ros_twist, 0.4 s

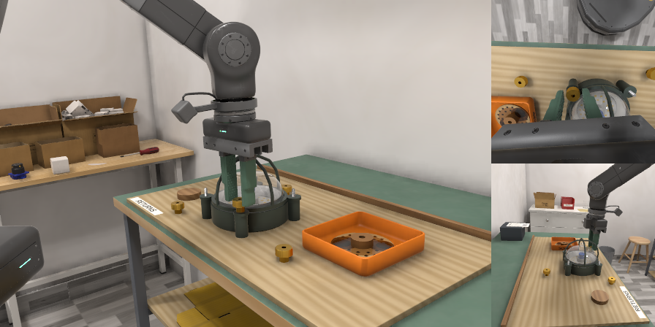R 542 67 77, 1 0 -100, -72 70 0, 31. Camera 616 -608 298, -9 97 -24, 100 8 -5

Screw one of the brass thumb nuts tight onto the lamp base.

twist: {linear: {x: 0.000, y: 0.000, z: 0.026}, angular: {x: 0.00, y: 0.01, z: 1.61}}
gripper: {position: 0.031}
